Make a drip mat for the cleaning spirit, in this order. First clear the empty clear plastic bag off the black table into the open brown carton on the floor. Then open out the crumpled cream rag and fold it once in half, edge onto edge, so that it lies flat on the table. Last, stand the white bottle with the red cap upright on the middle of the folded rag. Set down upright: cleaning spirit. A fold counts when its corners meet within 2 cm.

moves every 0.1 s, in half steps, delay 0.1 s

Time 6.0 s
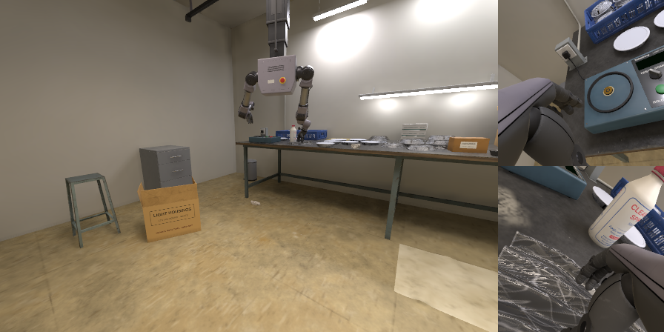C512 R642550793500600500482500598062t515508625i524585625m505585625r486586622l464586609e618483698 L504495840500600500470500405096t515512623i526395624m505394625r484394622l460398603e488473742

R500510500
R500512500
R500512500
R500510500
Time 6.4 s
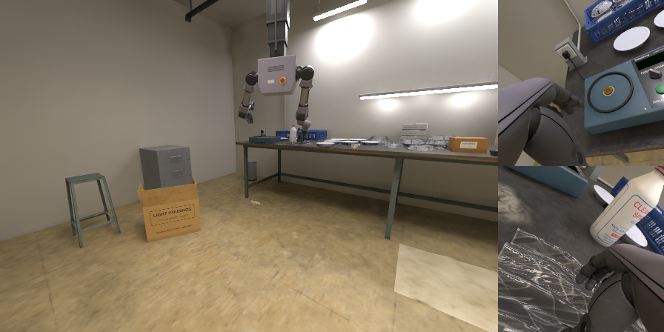C512 R642552793500600500482500598062t515508625i524585625m505585625r486586622l464586609e618483698 L504495840500600500470500405096t515512623i526395624m505394625r484394622l460398603e488473742

R500510500
R500512500
R500500500
Rm500502501
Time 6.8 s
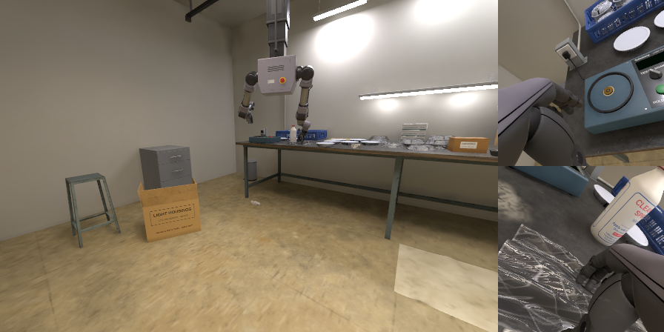C512 R642553793500600500481500598062t515507624i524585625m505584625r486586622l464586609e618482699 L504495841500600500470500405096t515512623i526395624m505394625r484394622l460398603e488473742

R500500498
hold
Rm500501500
hold
Rt500501500i500498500m500498500r500498500l500498500
Rt500505500i499495500m500495500r500495500l501495500
Ri499495500
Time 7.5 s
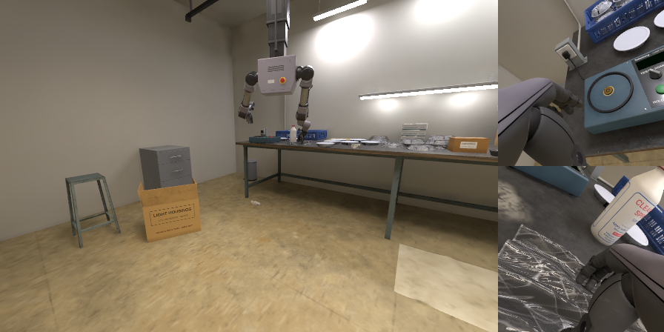C512 R642553793500600500482500598059t515509625i524583625m505584625r486584622l464583610e618483699 L504495840500600500470500405096t515512623i526395624m505394625r484394622l460398603e488473742

Rt500504500i500495500m500495500r500495500l501496500
Rt500504500i500495500m500495500r500495500l501496500
Rt500504500i500495500m500495500r500495500l501496500
Rt500504500i500495500m500495500r500495500l501496500
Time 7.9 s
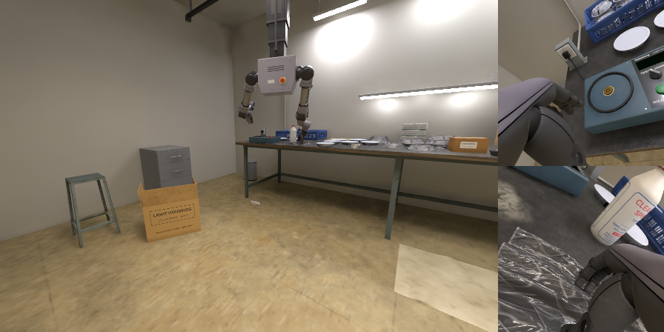C512 R642553793500600500482500598047t515515625i523576625m505577625r487577622l466578609e618483699 L504495840500600500470500405096t515512623i526395624m505394625r484394622l460398603e488473742

Rt500504500i500495500m500495500r500495500l501496500
Rt500504500i500495500m500495500r500495500l501496500
Rt500505500i500495500m500495500r500495500l501496500
Rt500505500i500495500m500495500r500495500l501496500
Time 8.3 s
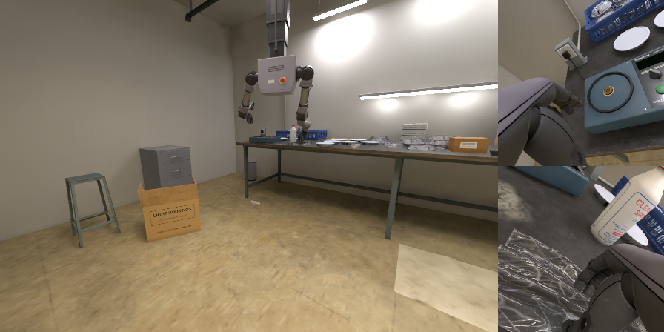C512 R642553793500600500482500598036t515519625i523570625m505571625r487571622l467572609e618483699 L504495840500600500470500405096t515512623i526395624m505394625r484394622l460398603e488473742

Rt500505500i500495500m500495500r500495500l501495500
Rt500505500i500495500m500495500r500495500l501495500
Rt500505500i500495500m500495500r500495500l501495500
Rt500506500i500495500m500495500r500495500l501495500
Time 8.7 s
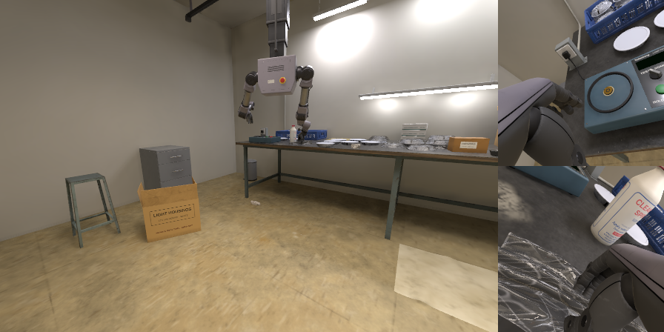C512 R642553793500600500482500598026t515524625i522565625m505565625r488565622l468567610e618483699 L504495840500600500470500405096t515512623i526395624m505394625r484394622l460398603e488473742

Rt500506500i500495500m500495500r500495500l501495500
Rt500506500i500495500m500495500r500495500l501494500
Rt500506500i500495500m500495500r500495500l501494500
Rt500507500i499495500m500495500r500495500l501494500
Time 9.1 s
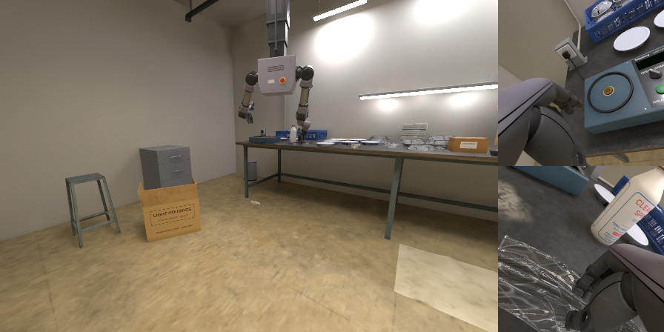C512 R642553793500600500482500598012t515531625i521558626m505558625r488558622l469559610e618483699 L504495840500600500470500405096t515512623i526395624m505394625r484394622l460398603e488473742

Rt500507500i499494500m500495500r500495500l501494500
Rt500507499i499494500m500494500r500494500l501494500
Rt500508499i499493499m500494500r501494500l501494500
Rt500508499i499493498m500494499r501494500l501495499
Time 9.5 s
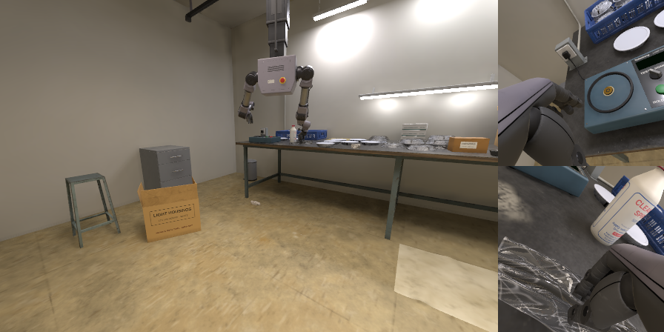C512 R642553793500600500482500598001t515536625i521552626m505552626r489551622l471552610e618483699 L504495840500600500470500405096t515512623i526395624m505394625r484394622l460398603e488473742

Rt500505499i500496499m500496499
Rt501513496i499492497m500496498
Rt502521492i499487495m500494497
Rt503527489i499484494m500492496r500499499
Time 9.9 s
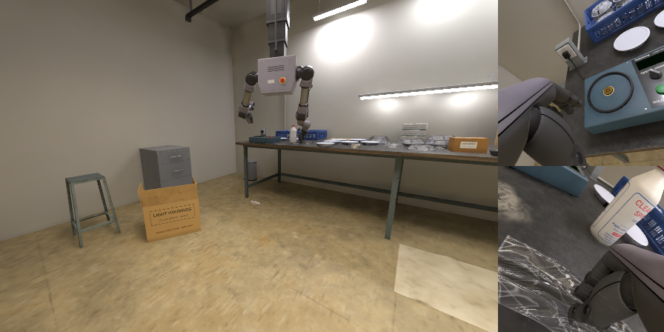C512 R642553793500600500482500598000t515536626i521551626m505551626r489548622l472549609e618483699 L504495840500600500470500405096t515512623i526395624m505394625r484394622l460398603e488473742

hold
hold
hold
hold
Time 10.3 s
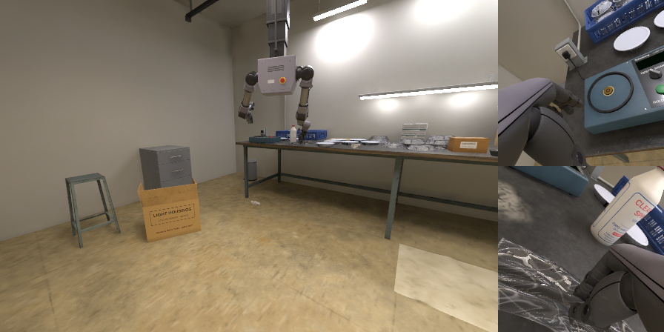C512 R642553793500600500482500598000t515537625i521551626m505551626r489548622l472549609e618483699 L504495840500600500470500405096t515512623i526395624m505394625r484394622l460398603e488473742

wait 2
R500496500
R500488498
R500472500
R498456500
R498438500
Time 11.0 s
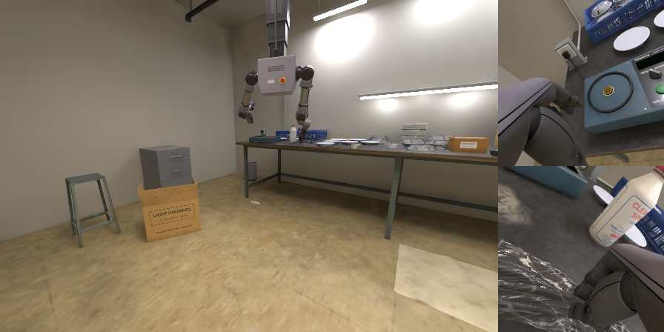C512 R642549793500600500482500598000t515537625i521551626m505551626r489548622l472549609e617483697 L504495840500600500470500405096t515512623i526395624m505394625r484394622l460398603e488473742

R500424500
R502408502
R502400502
R500398500
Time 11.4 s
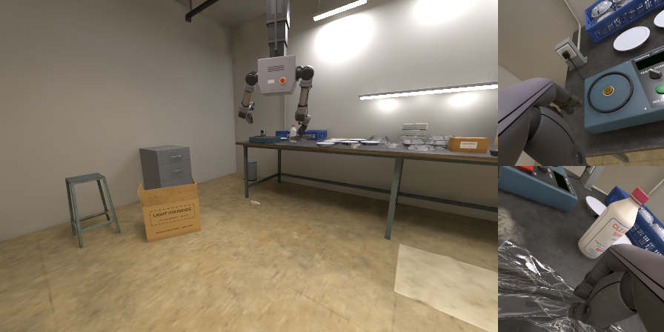C512 R642531793500600500482500598000t515537625i521551626m505551626r489548622l472549609e615484697 L504495840500600500470500405096t515512623i526395624m505394625r484394622l460398603e488473742

R500398500
R504396499
R509402493
R523416481
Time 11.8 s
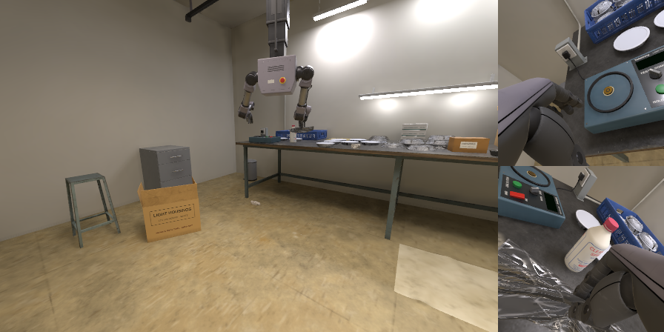C512 R642512792500600500482500598000t515537625i521551626m505551626r489548622l472549609e614482699 L504495840500600500470500405096t515512623i526395624m505394625r484394622l460398603e488473742

R536430468
R554442454
R563456445
R562468443
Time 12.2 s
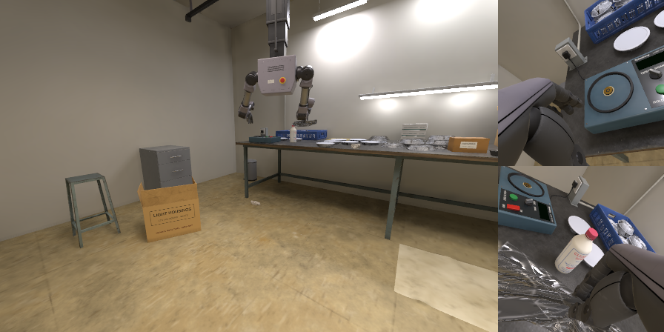C512 R649496786500600500482500598000t515537625i521551626m505551626r489548622l472549609e622482699 L504495840500600500470500405096t515512623i526395624m505394625r484394622l460398603e488473742

R555474448
R541482465
R527488479
R513494490
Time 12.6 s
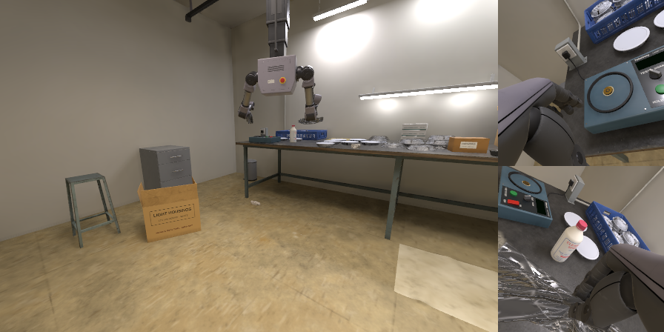C512 R661490775500600500482500598000t515537625i521551626m505551626r489548622l472549609e639483690 L504495840500600500470500405096t515512623i526395624m505394625r484394622l460398603e488473742

hold
hold
hold
B500501501
B501504504
